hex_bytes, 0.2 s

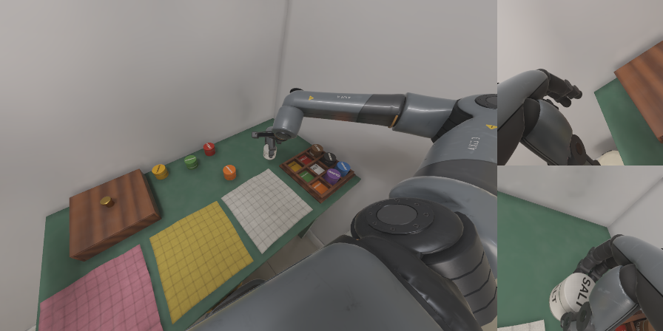R 88 465 495, -1 100 0, -1 0 100, 45, tips 17 16 123, 26 77 125, 6 77 125, -14 43 57. L -555 319 64, 1 100 0, 66 0 -75, 96, tips 17 13 122, 29 -106 123, 6 -107 125, -18 -107 121. Base. Head -26 49. Camera 1378, 0 75 66, 100 0 0

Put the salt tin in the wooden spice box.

67D7C78018187E9849AFE800800800800800800800800800800800800800800800800800800000800800800800800800800800800800800800800800800800800
